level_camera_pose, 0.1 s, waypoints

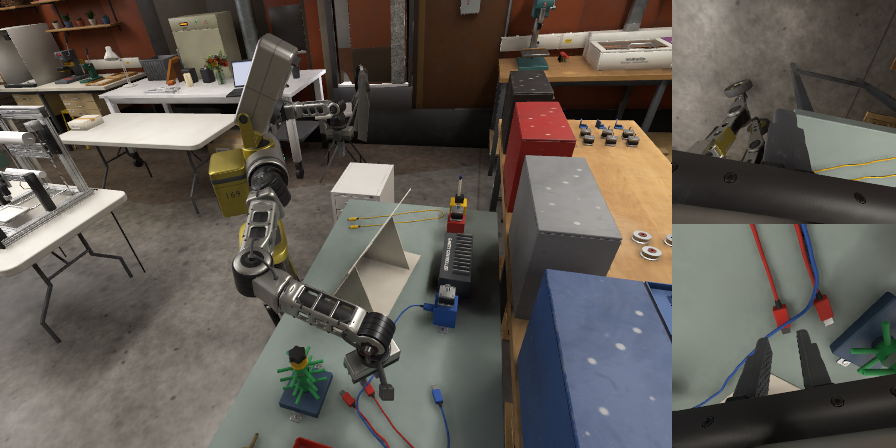R -2 759 471, -10 98 19, -90 0 -44, 27. L -42 656 1482, 0 100 0, 94 0 -34, 0. Base. Camera 1719, -6 57 82, 99 10 0
R499690368490598519410500456027 L490664621500600500594500466000 B500500500

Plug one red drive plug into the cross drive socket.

R498693372491598519410500457027 L490664620
